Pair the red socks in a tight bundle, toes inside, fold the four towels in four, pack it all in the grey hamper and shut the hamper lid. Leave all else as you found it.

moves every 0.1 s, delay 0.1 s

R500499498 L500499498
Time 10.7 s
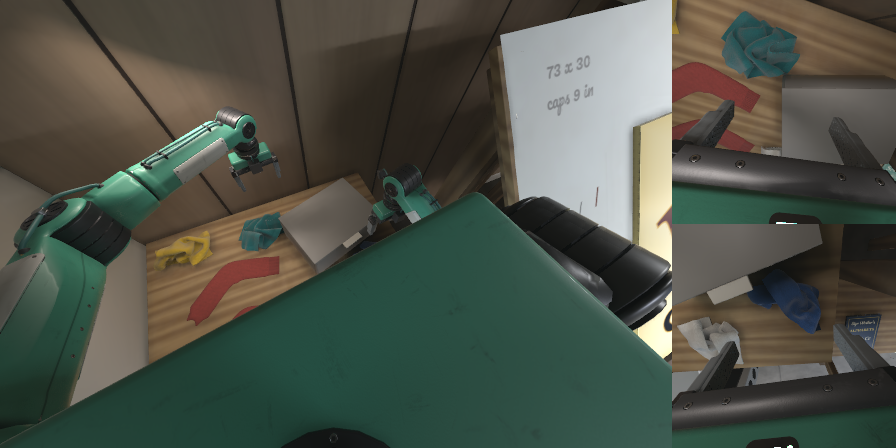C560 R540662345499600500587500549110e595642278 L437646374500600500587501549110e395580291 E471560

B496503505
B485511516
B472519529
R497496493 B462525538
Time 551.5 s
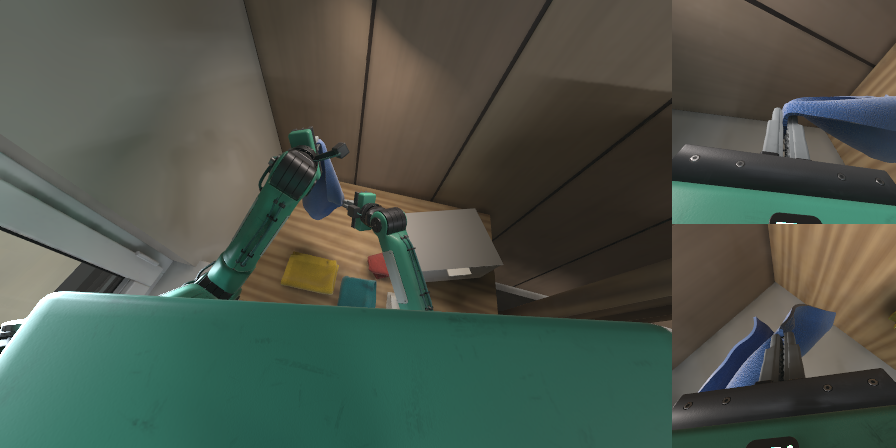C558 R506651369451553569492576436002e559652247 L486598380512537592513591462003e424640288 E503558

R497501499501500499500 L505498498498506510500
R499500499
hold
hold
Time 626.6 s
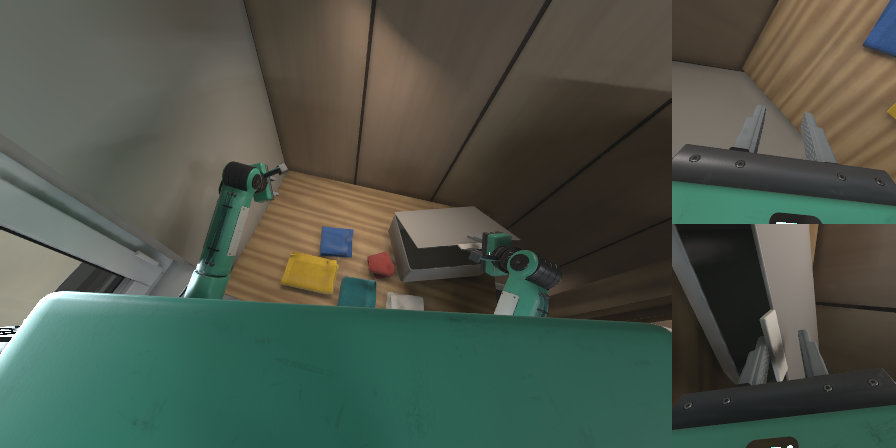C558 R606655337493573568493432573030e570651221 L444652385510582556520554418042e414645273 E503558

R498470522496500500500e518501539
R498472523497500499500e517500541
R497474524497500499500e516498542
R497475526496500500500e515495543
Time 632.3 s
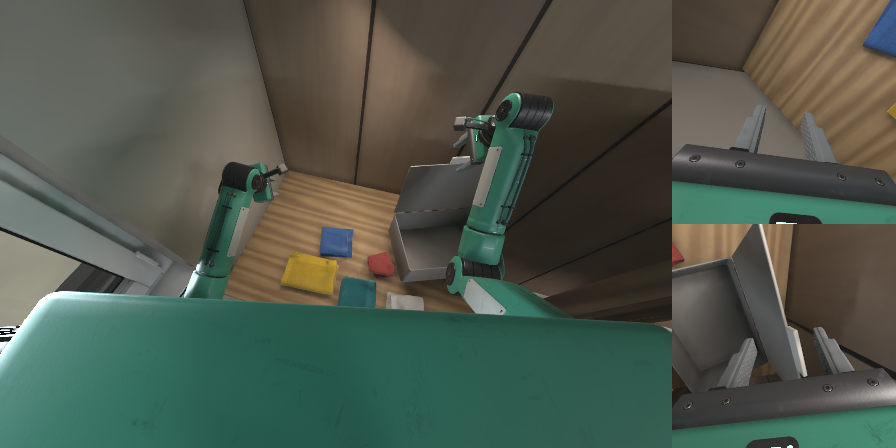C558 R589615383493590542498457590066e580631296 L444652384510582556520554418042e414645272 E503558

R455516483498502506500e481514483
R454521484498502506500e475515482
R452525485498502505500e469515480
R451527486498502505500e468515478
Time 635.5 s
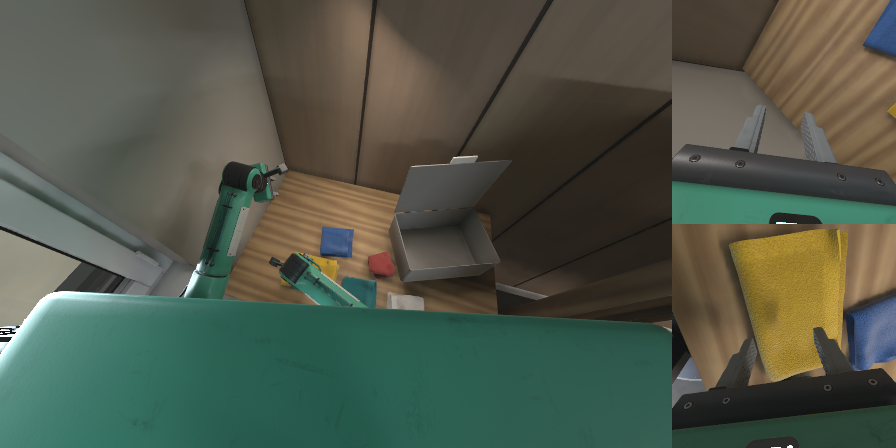C558 R472706322503598522518478596066e545649255 L445652384510582556520554418042e415645273 E503558

R498509494
hold
hold
hold
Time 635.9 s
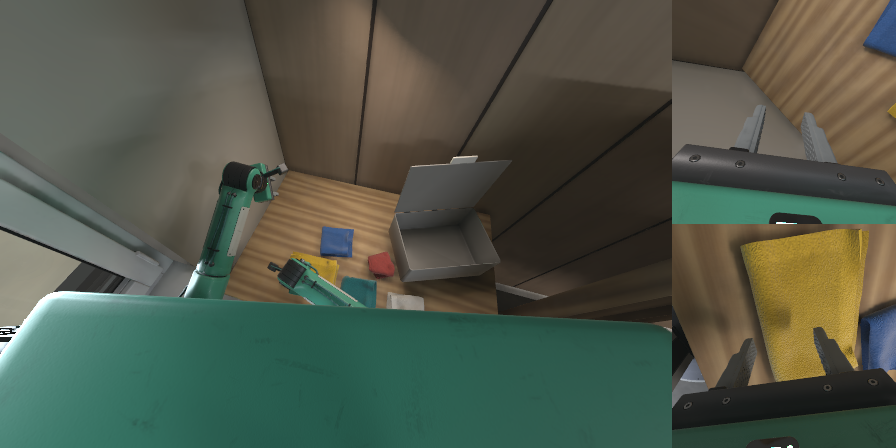C558 R470710320503598521518479596066e546649256 L445652384510582556520554418042e415645273 E503558

hold
hold
R502499500
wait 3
R502508499
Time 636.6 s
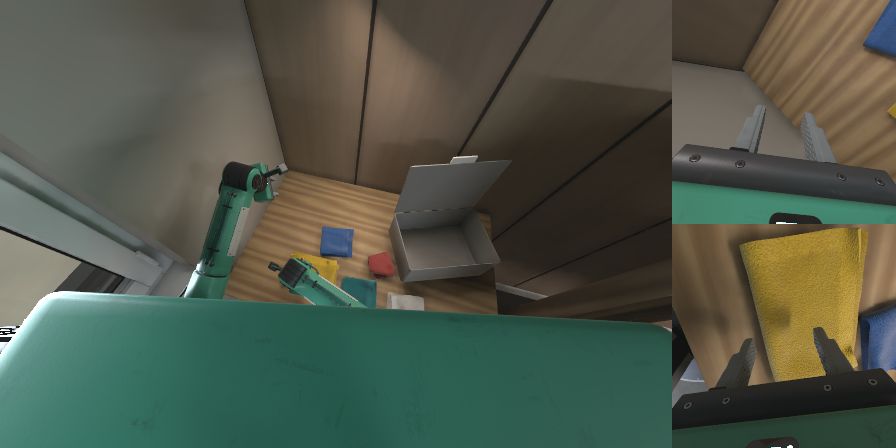C558 R471710320503598521518479596066e546649256 L444652384510582556520554418042e415645273 E503558

R502517499
R502520499
R501516499500500500500
R501512499e499498506
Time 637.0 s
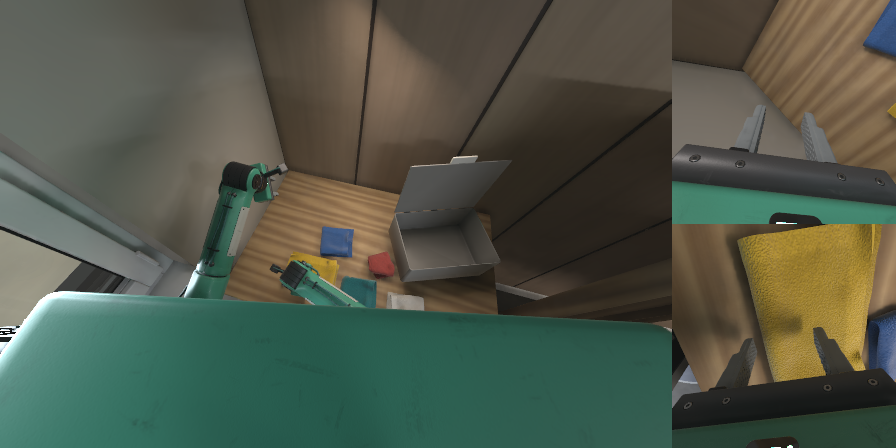C558 R471716320503598521518479596066e545649256 L444652384510582556520554418042e415645273 E503558

R500510499e502498509
R501508499e503498510
R501506499e503499509
R501503499
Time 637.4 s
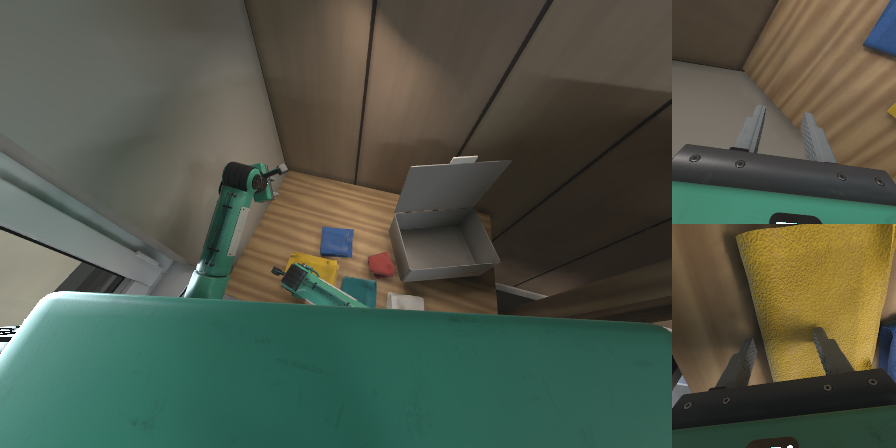C558 R471721320504598521518479596066e546649259 L444652384510582556520554418042e415645273 E503558

hold
hold
R501501500
R501502501500500500492
R502502502
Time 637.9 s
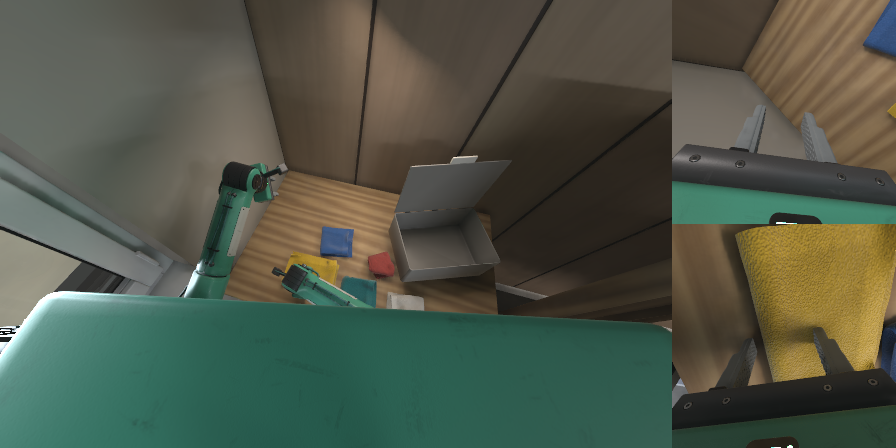C558 R471722320504598521518479596066e546649260 L444652384510582556520554418042e415645273 E503558

R502502503500500500489
R502502503
R502501503500500500490
R502501503500500500490
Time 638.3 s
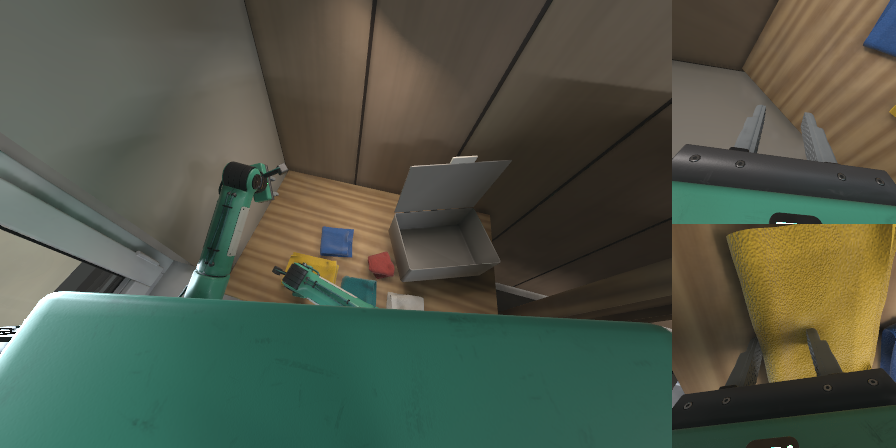C558 R471722321503598520517480596051e546648261 L444652384510582556520554418042e415645273 E503558

R502502502500500500492
R502502502
R502502501500500500493
R502503502
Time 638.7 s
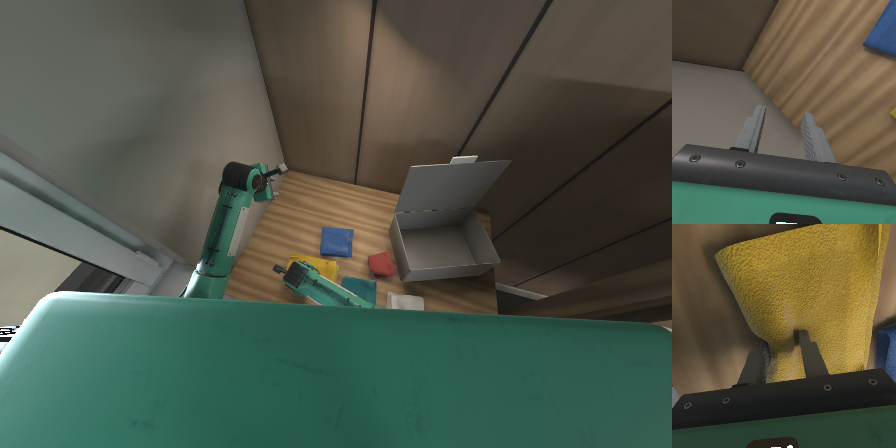C558 R471722323504598521518479596034e546648262 L444652384510582556520554418042e415645273 E503558

R502503501499500500490
R502503502
R502504501499500500491
R503504502
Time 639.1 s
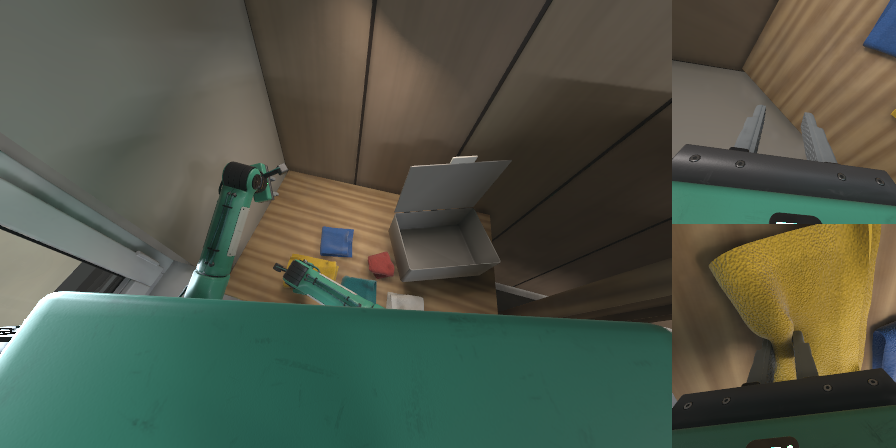C558 R471722324504598521518479596020e545648263 L444652385510582556520554418042e415645273 E503558

R503505502499500500492
R503505503499499500492
R503505502499499500492
R503505501500500500492
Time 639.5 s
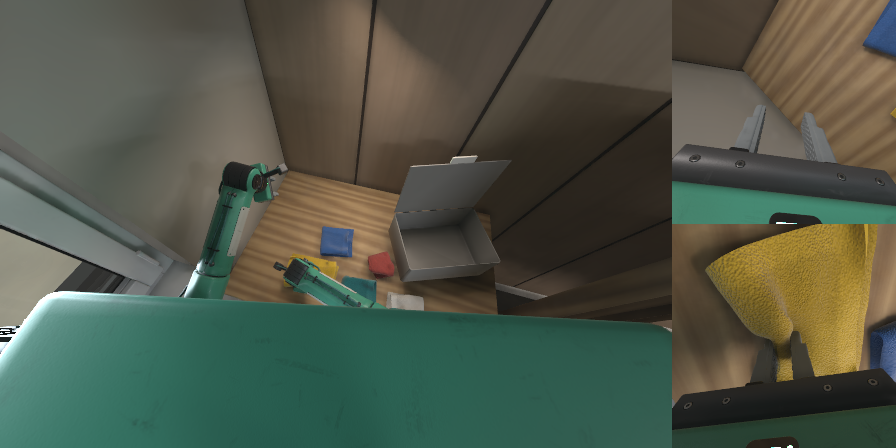C558 R472722326504598521517479596015e545648264 L444652385510582556520554418042e415645273 E503558

R503504501500500500493
R503499501
R503493502499500500500
R503488503
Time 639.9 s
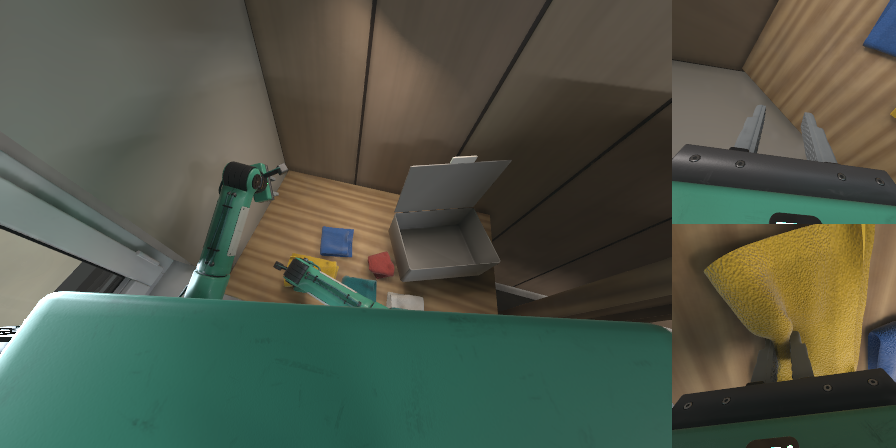C558 R472721326504598521517478596014e546648264 L444652385510582556520554418042e415645273 E503558

R502483504
R502479504
R502477505
R501484503
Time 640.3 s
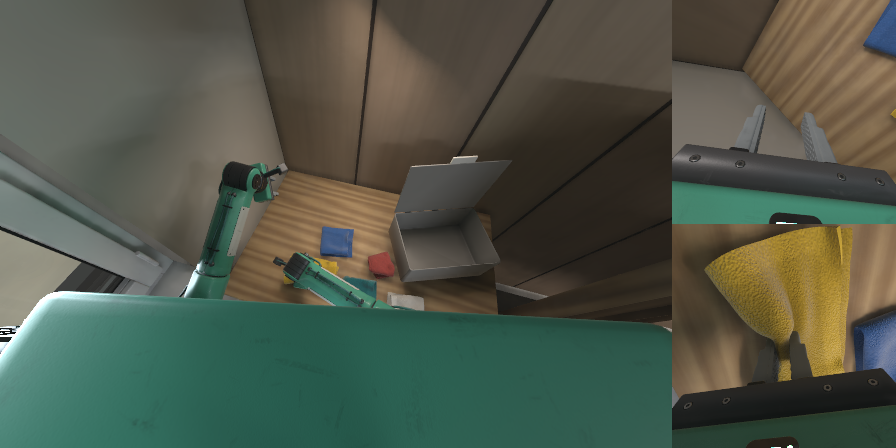C558 R473715327504598520517479596013e547647264 L445652384510582556520554418042e415645273 E503558

hold
L501499499
R501499499
R501499499
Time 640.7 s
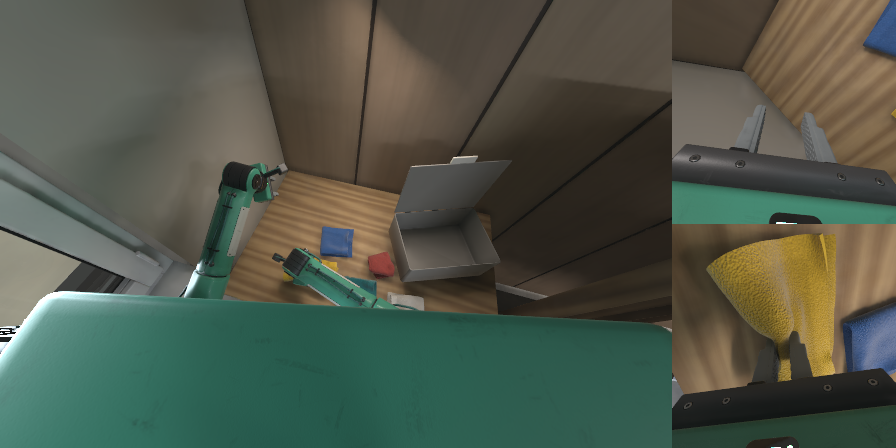C558 R473711328504598520517479596013e547647265 L445652384510582556520554418042e415645273 E503558

hold
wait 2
R501488502499500500500
R502476505497500501500
R503469508496500501500
